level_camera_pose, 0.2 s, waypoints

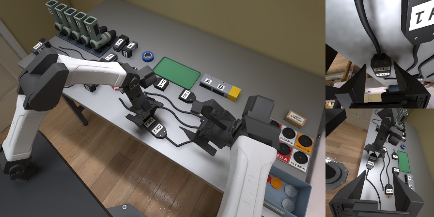R 73 506 283, -49 68 55, 52 -28 81, 75. L -80 733 399, 36 87 -35, 70 0 72, 75. Camera 1536, -1 85 52, 100 1 0
R518626321451568555552472581075 L480683350536587465570500572075

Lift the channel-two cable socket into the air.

L481685350536587465570500571075
